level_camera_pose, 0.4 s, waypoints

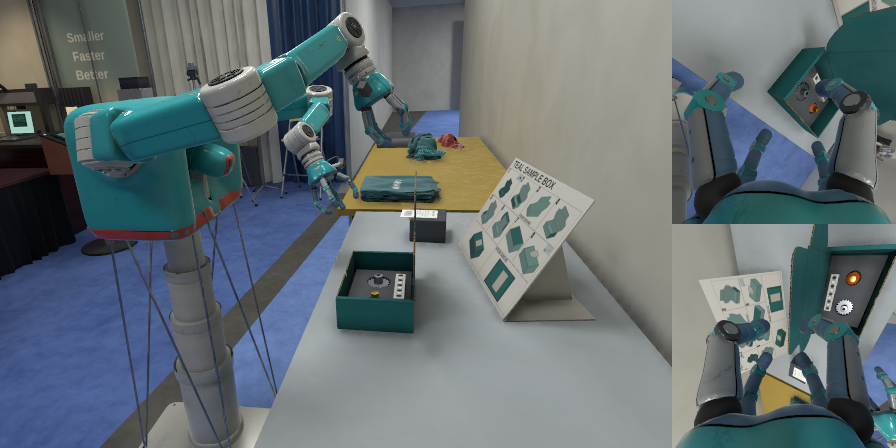R 115 127 875, 48 87 -9, -49 35 80, 45, tips 0 -29 123, 30 0 123, 0 29 123, -29 0 123. L -9 340 1102, 46 80 -39, 87 -49 5, 67, tips 0 50 123, 61 0 123, 0 -30 122, -61 0 123. Base. Camera 1319, -2 34 94, 100 5 0
R529532469548587491451535580045t500500500i500500500m500500500r500500500 L498585525546580461587451505067t500500500i500500500m500500500r500500500 B500500500

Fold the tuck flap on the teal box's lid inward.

R534545470541591492448530580045i500500499 L523585524550554433579439510075t500498500i487500500m500489501r515500500
